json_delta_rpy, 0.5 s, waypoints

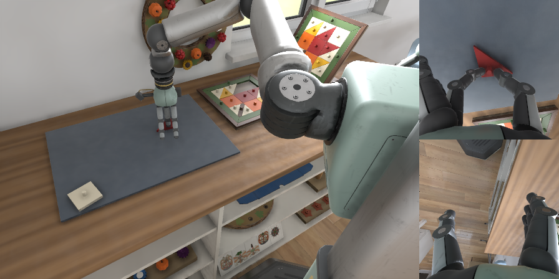R 424 -139 247, -1 -1 -100, 47 88 -1, 126, tips 0 -75 145, 23 74 147, 0 74 147, -23 74 147. L 321 610 35, 1 -1 -100, 92 39 0, 14, tips 0 17 145, 23 -102 129, 0 -15 146, -23 -99 132. Base. Camera -406 294 646, 73 16 -67, 24 -97 3

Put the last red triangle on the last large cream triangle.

{"right": {"position": {"x": 0.6, "y": -0.2, "z": -0.2}, "rotation": {"roll": 0.2, "pitch": -0.1, "yaw": 0.0}, "middle": {"middle_x": 0.0, "middle_y": -0.1, "middle_z": 0.0}, "ring": {"ring_x": 0.0, "ring_y": -0.1, "ring_z": 0.0}}, "left": {"position": {"x": 0.4, "y": 0.2, "z": -1.4}, "grip": 0.00, "thumb": {"thumb_x": 0.0, "thumb_y": -8.8, "thumb_z": -2.6}, "index": {"index_x": 0.0, "index_y": 6.0, "index_z": 5.0}, "middle": {"middle_x": 0.0, "middle_y": 14.3, "middle_z": -4.6}, "ring": {"ring_x": 0.0, "ring_y": 1.3, "ring_z": 1.2}}, "base": {"forward": -0.1, "left": 0.1, "turn_left": 0.0}}
